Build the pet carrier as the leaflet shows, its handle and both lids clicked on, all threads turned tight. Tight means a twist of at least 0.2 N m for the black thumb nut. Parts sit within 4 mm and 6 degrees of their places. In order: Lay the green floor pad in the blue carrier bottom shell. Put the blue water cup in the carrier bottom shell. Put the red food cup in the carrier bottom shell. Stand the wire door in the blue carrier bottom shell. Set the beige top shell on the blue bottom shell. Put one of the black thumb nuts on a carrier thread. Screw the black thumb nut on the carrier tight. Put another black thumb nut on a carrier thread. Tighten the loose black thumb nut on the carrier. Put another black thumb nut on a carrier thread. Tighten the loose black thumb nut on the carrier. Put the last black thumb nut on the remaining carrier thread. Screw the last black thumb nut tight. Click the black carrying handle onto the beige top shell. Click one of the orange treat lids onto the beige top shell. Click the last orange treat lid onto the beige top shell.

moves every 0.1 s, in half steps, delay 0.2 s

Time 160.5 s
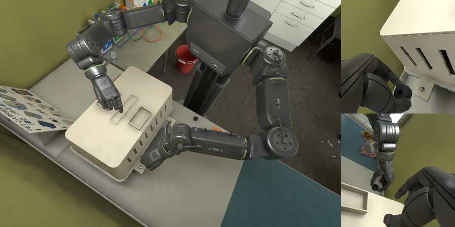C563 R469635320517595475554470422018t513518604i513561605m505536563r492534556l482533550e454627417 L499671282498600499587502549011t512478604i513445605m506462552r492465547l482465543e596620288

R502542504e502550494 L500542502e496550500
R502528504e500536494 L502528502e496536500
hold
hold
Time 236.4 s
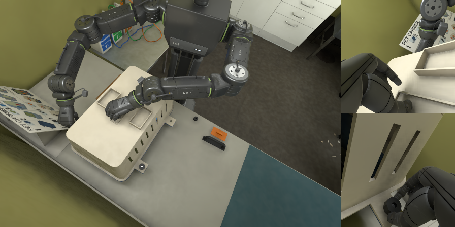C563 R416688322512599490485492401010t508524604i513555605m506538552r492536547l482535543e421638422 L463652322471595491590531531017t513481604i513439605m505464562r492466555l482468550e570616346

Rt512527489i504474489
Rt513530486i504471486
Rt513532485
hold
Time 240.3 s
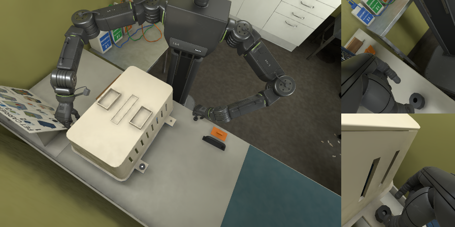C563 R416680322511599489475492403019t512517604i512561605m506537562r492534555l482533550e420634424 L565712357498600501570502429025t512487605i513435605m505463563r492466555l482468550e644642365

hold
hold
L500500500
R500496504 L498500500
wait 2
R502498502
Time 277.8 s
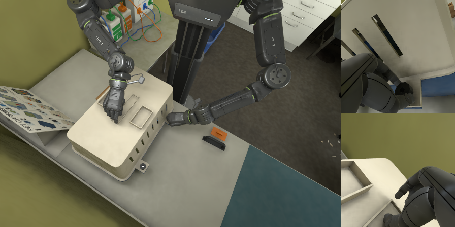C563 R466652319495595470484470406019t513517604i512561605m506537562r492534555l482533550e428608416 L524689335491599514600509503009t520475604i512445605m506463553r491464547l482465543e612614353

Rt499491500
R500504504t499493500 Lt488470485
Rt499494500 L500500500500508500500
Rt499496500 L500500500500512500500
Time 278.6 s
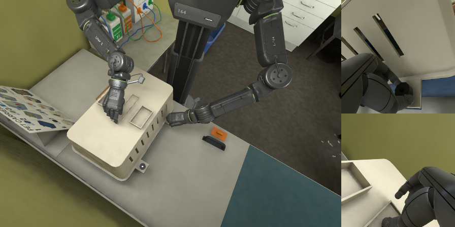C563 R466651319495595470484470406023t512513605i512561605m506537562r492534555l482533550e428608416 L524689335491599514600509500009t518476604i512445605m506463553r491464547l482465543e611615353

Rt500500501
Rt500501500
Rt500502500
Rt500502500
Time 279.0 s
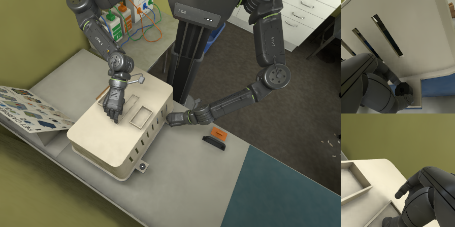C563 R466651319495595470484470406022t512514605i512561605m506537562r492534555l482533550e428608416 L524689335491599514600509501009t518476604i512445605m506463553r491464547l482465543e612615353

Rt500502500
Rt500503500 Lt491471486i506531484
R502494502 Lt494486496i503516495
R500488502 Lt500501500i500501500
R500476502 L502494502i500499500
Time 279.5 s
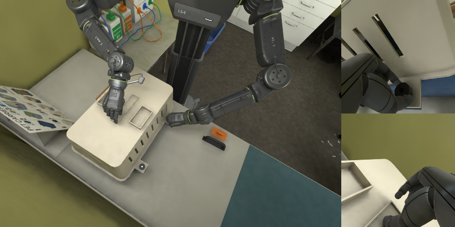C563 R466651319495595470484470406019t512517605i512561605m506537562r492534555l482533550e428608416 L524689335491599514600509501009t516476604i512445605m506463553r491464547l482465543e612615353

R500466502 L502488502t501501500i500499500
R500464502498500502500 L502476502t500502500i500498500
R500468502 L500462504t500503500i500497500
R500478504 L500458504t498505500i501496500m500501504r500500501l500500502
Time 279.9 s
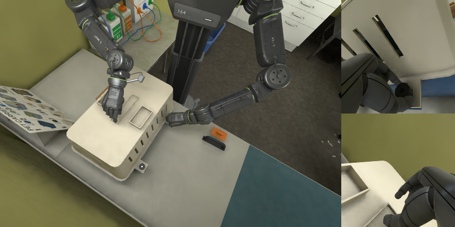C563 R466647319495595470484469406018t512518605i512561605m506537562r492534555l482533550e427606416 L524688335491599514600509500013t518478604i512442605m506463553r491464547l482465543e612614353

L502464502t496504500i500498500m500501506r500502505l500502504
R502494502 L502474502m500501507r500501504l501503504
Lt497501500m499500505r500502506l501502504
Lm499500503l500500502
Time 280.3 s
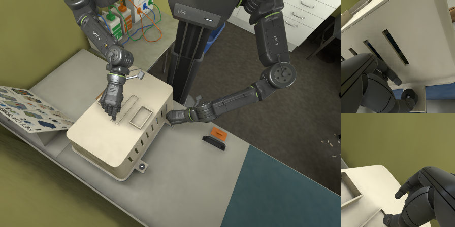C563 R466644319495595469484469406018t512518605i512561605m506537562r492534555l482533550e427606416 L524682335491599514600509500018t515482604i512439605m506464558r491465551l482466546e614611352

Lr500501504l500500502
Lm500500502r500500502
Ll501500501
Ll501500501
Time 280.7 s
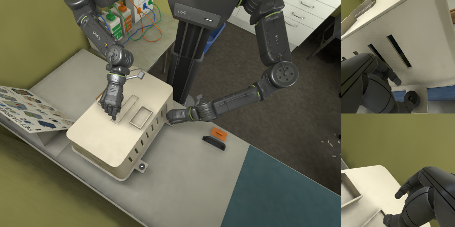C563 R466644319495595469484469406018t512518605i512561605m506537562r492534555l482533550e427606416 L524681335491599514600509500019t513483604i512439605m505464562r491466555l482467550e614611352

L500500502
L500500504l500500501
hold
L502498504
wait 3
Lt499501501i500498501
Lt499507501i501491501m499498511
Lt499517501i502482501m499489529
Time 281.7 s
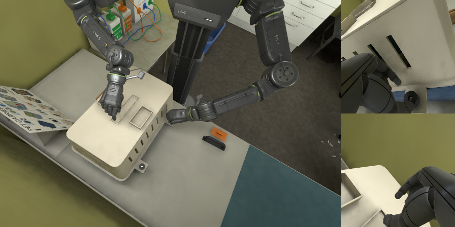C563 R466644319495595469484469406018t512518605i512561605m506537562r492534555l482533550e427606416 L524681335491599514600509500019t513483604i512438606m505464562r491466555l482467550e614611352

Lt500523499i504478499m499464540
Lt500521498i506482498m501454531
Li505489497m501458514
Li505488497m501476502
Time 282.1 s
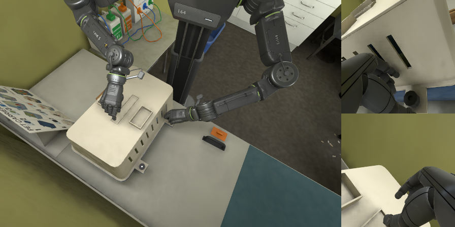C563 R466644319495595469484469406018t512518605i512561605m506537562r492534555l482533550e427606416 L524681335491599514600509500070t512507604i516420607m504427605r491466555l482467550e614611352

Li505488496m501489499
Li504486496
Li505485495
Li506484494m500497500
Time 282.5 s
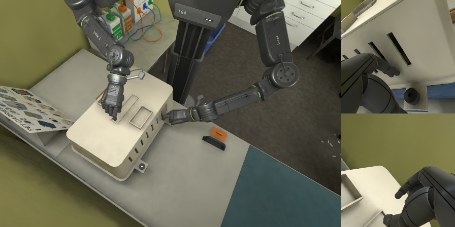C563 R467644319494595469484469406018t512518605i512561605m506537562r492534555l482533550e427606416 L525681335491599514600509501080t512510603i517419607m505412605r491466555l482467550e615610352

Li506484494
Li507483493m500498500
Li507482493
L493488509t500490501i502500499m500506500
L493474509t500485501i501509500m500512500
L493446509t500485501i501512500m500512500e507468489
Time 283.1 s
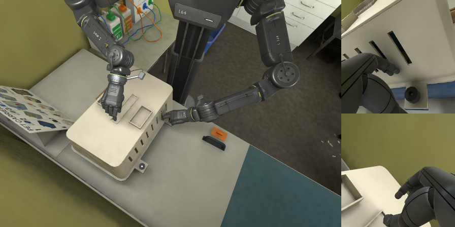C563 R467644319494595469484469406018t512518605i512561605m506537562r492534555l482533550e427606416 L525681335491599514600509501080t512510603i519416605m505409605r491466555l482467550e615610352

L496414506t500488500i500512500m500512500e515448485
L502388504500500500500t500488500i500512500m500512500
L510372501500498500500t500494500i500507500m500512500
L522382496500490500500t500494500i500505500m500511500
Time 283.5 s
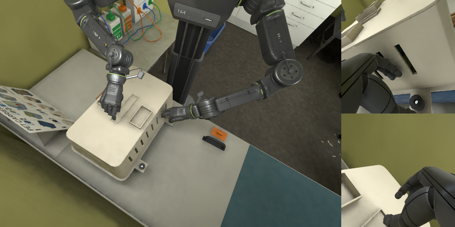C563 R466644319495595469484469406018t512518605i512561605m506537562r492534555l482533550e427606416 L523672336491599514600509500053t512493605i520429605m505424605r491466555l482467550e617603350

L542416493498480498500t500496500i500504500m500505500
L565470489498470496500m500504500
L589524484496460496500t500497500e572486533
L607564479496452494500t501486497i499508499m500508498r500500498l500500498
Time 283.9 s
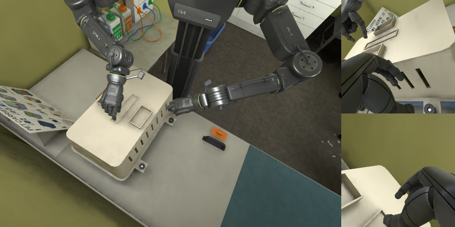C563 R466644319495595469484469406018t512518605i512561605m506537562r492534555l482533550e427606416 L529654334491599511599508509036t512485605i520437605m505436605r491466555l482467550e625594351

L615586476496448494500t500499500i499500500m500501500r501500500l501500500
L617596476496446494500t500502500i500498500m500499500r500500501
L617598476496444494500t500507501r500500501l500500501
L615600476495444492500
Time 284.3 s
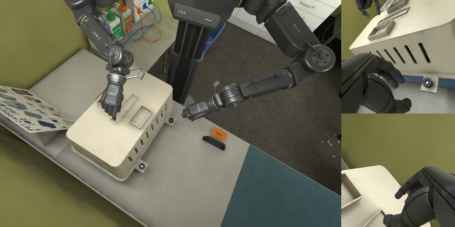C563 R466644319495595469484469406018t512518605i512561605m506537562r492534555l482533550e427606416 L545664330491599507594506534026t513479604i519440605m505440605r492466555l482467549e638596358

L615600476495444490500
L616600474495446490500
L616600474495446490500
L613598474497446490500
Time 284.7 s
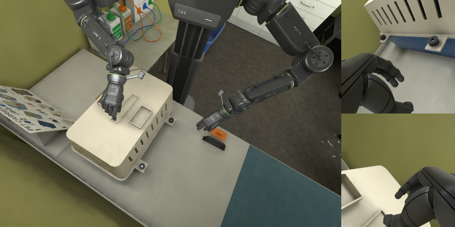C563 R466644319495595469484469406018t512518605i512561605m506537562r492534555l482533550e427606416 L564681326494600503579503561034t513484604i520437605m505438605r492466556l482467550e646604368

L607592477497448492500
L591578480497456492500
L567558485498468494500
L541536491498478496500
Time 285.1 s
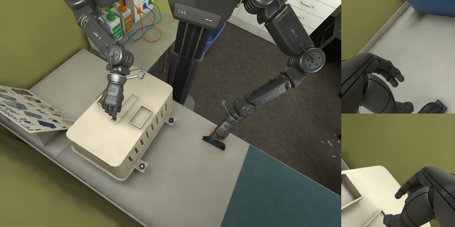C563 R466644319495595469484469406018t512518605i512561605m506537562r492534555l482533550e427606416 L584699320498600500555501584034t513484604i520437605m505438605r492466556l482467550e648611375

L522518496
hold
hold
hold
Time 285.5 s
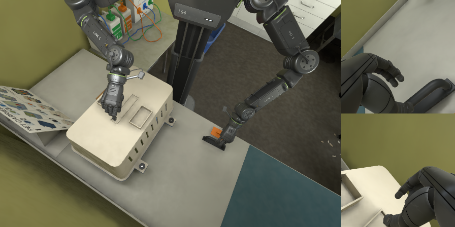C563 R466644319495595469484469406018t512518605i512561605m506537562r492534555l482533550e427606416 L590703319500600500547501588034t513484604i520437605m505438605r492466556l482467550e648614377

hold
hold
L498498502
L496498502
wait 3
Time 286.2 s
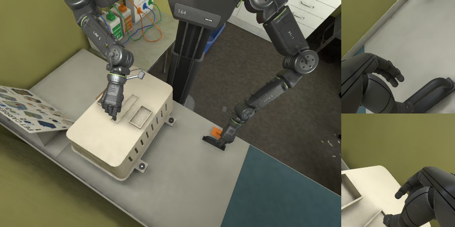C563 R466644319495595469484469406018t512518605i512561605m506537562r492534555l482533550e427606416 L590703319500600499547501589034t513484604i520437605m505438605r492466556l482467550e648614377

L498512504
L498526504502500500500
L498542506
L500550504
L500544504
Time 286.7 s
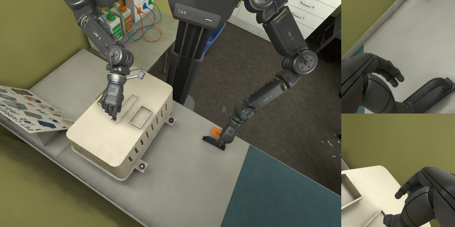C563 R466644319495595469484469406018t512518605i512561605m506537562r492534555l482533550e427606416 L589706319500600500547500589034t513484604i520437605m505438605r492466556l482467550e646616377

L500532504
L500518502
L500506502
hold
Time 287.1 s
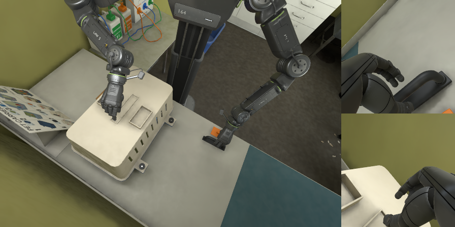C563 R466644319495595469484469406018t512518605i512561605m506537562r492534555l482533550e427606416 L589713320500600501547500588034t513484604i520437605m505438605r492466556l482467550e644620377

hold
Lt500497500i500503500m500502500
Lt500495500i500505500m500505500
Lt500495500i500505500
Lt500496500i500505500m500505500
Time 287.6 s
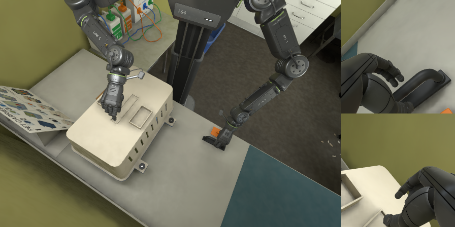C563 R466644319495595469484469406018t512518605i512561605m506537562r492534555l482533550e427606416 L589714319500600500547500589032t513483604i520438605m505438605r492466556l482467550e644621377

Lt500496500i500505500m500505500
Lt500496500i500505500m500505500
Lt500496500i500505500m500505500
Lt500496500i500505500m500505500
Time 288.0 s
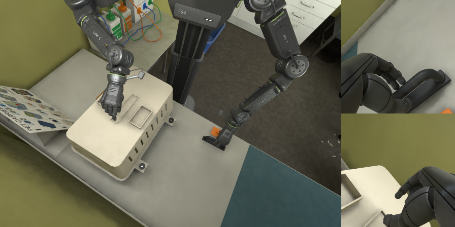C563 R466644319495595469484469406018t512518605i512561605m506537562r492534555l482533550e427606416 L589714320500600500547500589018t513477604i520446605m505446605r492466556l482467550e644621377

Lt500496500i500505500m500505500
Lt500498499i500501499m500501499
Lt500491497i499504498m500503498r500500498l500500499
Lt501484494i499506497m500506496l501500498
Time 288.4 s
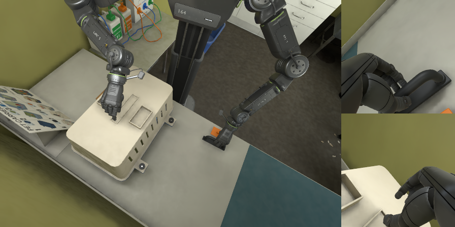C563 R466644319495595469484469406018t512518605i512561605m506537562r492534555l482533550e427606416 L589713319500600500547500589013t513475605i520449606m505449606r492466556l482467550e644620377

Lt502482494i498508498m499507497r500500497
R500494502 L500490502m499508497l501500498e499490492
R500490502 L498476502t502484495i498509497r500500498l501500498
R500482502 L490452497500504500500r500500498
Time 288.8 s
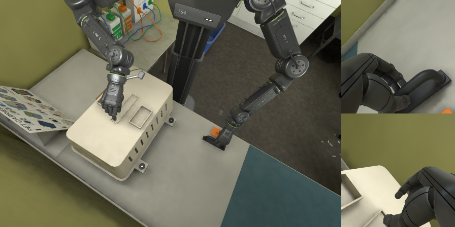C563 R466644319495595469484469406018t512518605i512561605m506537562r492534555l482533550e427606416 L589713320500600500547500589011t513473604i519449605m505449605r492466553l483467548e644620377

R500478504 L479428491500512500500r500500498l500500498
R498478504 L463404483500524500500
R498482504 L448390475500534500500r500500498l500500498
L434382468500544500500
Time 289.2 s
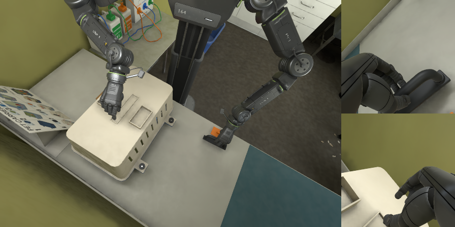C563 R466642319495595469484469406018t512518605i512561605m506537562r492534555l482533550e426604416 L587706318500600500550500587011t513473604i519449605m505450605r492466551l483467546e646613374

L427378465500548500500
R500498502 L423376463500550500500t501484494r500499498l500499499
R500498502 L421376463500552500500
L421376463500552500500
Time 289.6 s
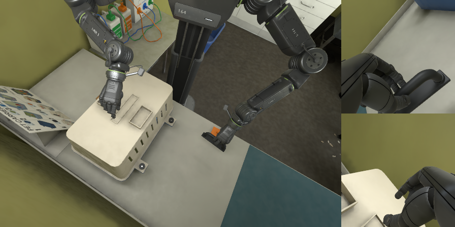C563 R466640319494595469484469406018t512518605i512561605m506537562r492534555l482533550e426604416 L575684312500600500571500570011t513473604i519450605m505450605r492466549l482467544e644601365

L421376463500552502500e454440449
L421376463500552502500
L419376463500552502500r499499499l500499499
L419376465500552502500
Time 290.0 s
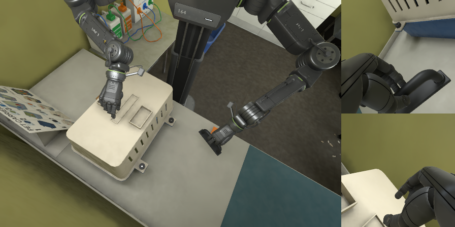C563 R466640319495595469484469406018t512518605i512561605m506537562r492534555l482533550e426604416 L563664305501600500589500546011t513473604i519450605m505450605r492466548l482466544e638591357

L419376465502552502500
L426382467500548502500
L432394471500544500500
L446416478500534500500
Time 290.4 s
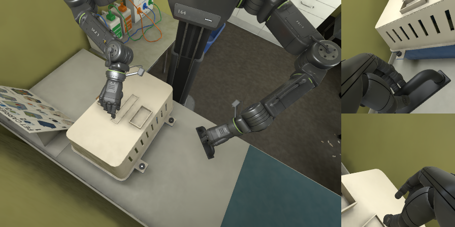C563 R466640319494595469484469406018t512518605i512561605m506537562r492534555l482533550e426604416 L550644299500600501598500519011t513473604i519450605m505450605r491465547l482465543e627587350

L463440487500524500500e442478476
L479466493500514500500
hold
hold
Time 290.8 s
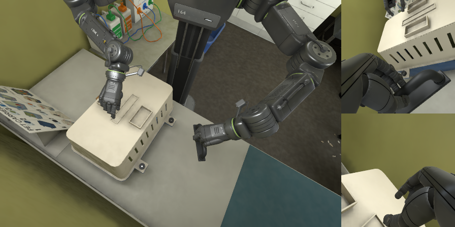C563 R466640319495595469484469406018t512518605i512561605m506537562r492534555l482533550e426604416 L542633296500600501600500503011t513473604i519450605m505450605r491465547l482465543e617583346

L502498502
hold
hold
hold
hold
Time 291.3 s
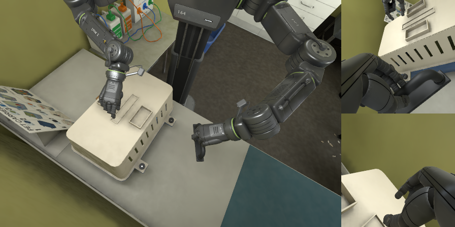C563 R466640319495595469484469406018t512518605i512561605m506537562r492534555l482533550e426604416 L542632295500600501600500501011t513473604i519450605m505450605r491465547l482465543e617583346

L502498504
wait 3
B499500497
B497500487
B495500472
B492500457
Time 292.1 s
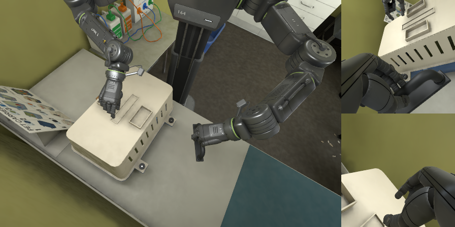C563 R463640321494595470482469407018t512518605i512561605m506537562r492534555l482533550e426604418 L538632296500600501600500499011t513473604i519450605m505450605r491465547l482465543e615583346

B490500446
L498498506 B488500437
B487500430
B486500426
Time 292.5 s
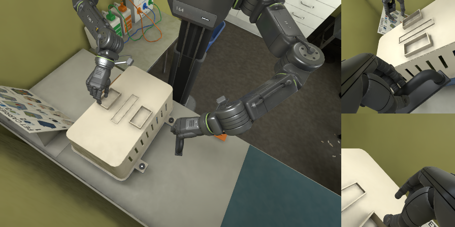C563 R447640339490595471469469410018t512518605i512561605m506537562r492534555l482533550e423604441 L518632303500600501599500484011t513473604i519450605m505450605r491465547l482465543e600583340

B486500426
B486500430
B488499436
B490499445
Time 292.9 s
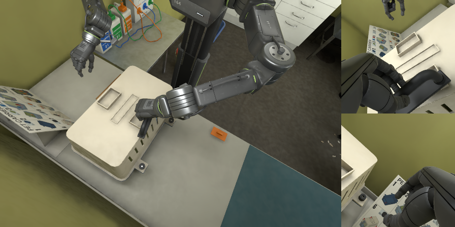C563 R427640369484595474450469419018t512518605i512561605m506537562r492534555l482533550e426604473 L488632318501600500593500464011t513473604i519450605m505450605r491465547l482465543e577583337

B492500457
Lt500484494i500508497r500499500 B494500471
L504498498500500502500 B497500485
hold
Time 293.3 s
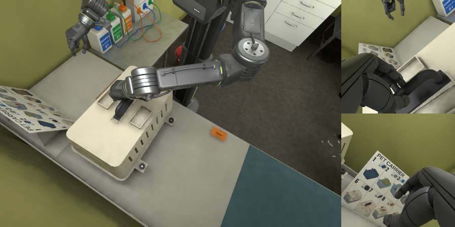C563 R417640390480595476440469427018t512518605i512561605m506537562r492534555l482533550e431604493 L471632332501600500587499451011t512473604i520450605m505450605r491464547l482465543e562583338

hold
hold
hold
hold
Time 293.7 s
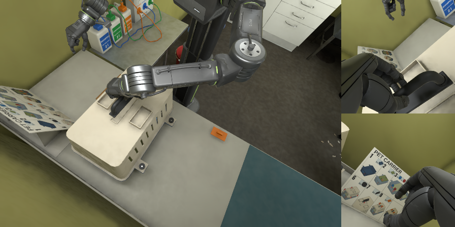C563 R418640390480595476439469427018t512518605i512561605m506537562r492534555l482533550e431604494 L471632331500600500587500451011t512473604i521450605m505449605r491464547l482465543e562583338

L502502506t502484495m500508496
L502510504
L500522504
L500530502
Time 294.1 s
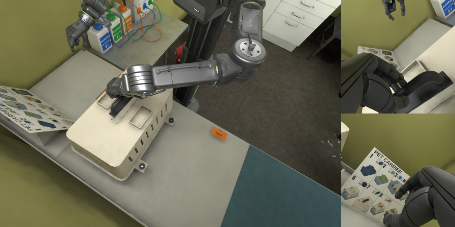C563 R418640390480595476439469427018t512518605i512561605m506537562r492534555l482533550e431604494 L471633332500600500587500451011t512473604i521450605m505449605r491464547l482465543e562583338

L500530504
L502524504
hold
Lt503484494
